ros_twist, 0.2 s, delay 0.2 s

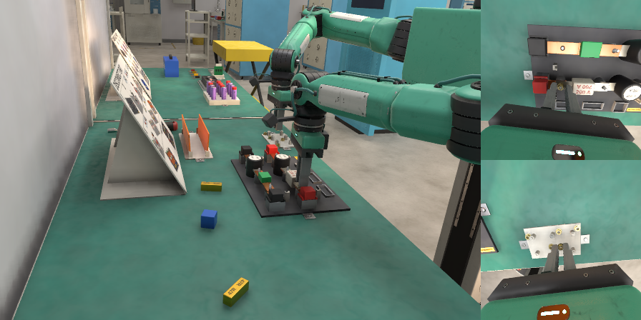R 449 -330 850, 1 0 -100, 8 -100 0, 10. L 525 89 853, 0 0 -100, -13 -99 0, 18. Base. Camera 863 861 1229, -22 -90 -38, -97 22 4

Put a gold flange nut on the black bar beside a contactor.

right_twist: {linear: {x: 0.145, y: 0.221, z: 0.040}, angular: {x: -0.01, y: 0.02, z: 0.50}}
right_gripper: {position: 0.000}
left_twist: {linear: {x: 0.003, y: 0.002, z: -0.001}, angular: {x: -0.01, y: 0.01, z: 2.18}}
left_gripper: {position: 0.018}
cmd_vel: {linear: {x: 0.000, y: 0.000}, angular: {z: 0.00}}
